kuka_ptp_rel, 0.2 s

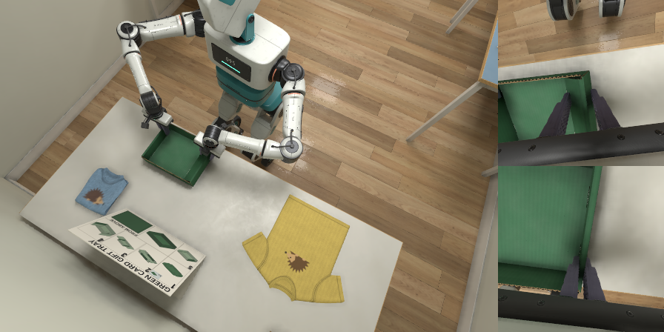R joints 97 36 -106 98 -87 78 52, 471 -165 27, 0 -1 -100, 16 -99 2, 9. L joints 82 37 -87 106 -93 77 -103, 447 82 40, 4 -23 -97, -15 96 -23, 41. Torso joints 280. Base. Camera 748 524 1196, -30 -20 -93, -60 80 3

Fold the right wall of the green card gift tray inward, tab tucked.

R: PTP_REL {A1 0.07, A2 -0.10, A3 0.01, A4 0.07, A5 -0.01, A6 0.07, A7 0.17}
R: GRIP(0.4)
L: PTP_REL {A1 0.84, A2 -1.82, A3 -0.90, A4 -0.97, A5 -0.43, A6 2.31, A7 1.04}
L: GRIP(40.3)
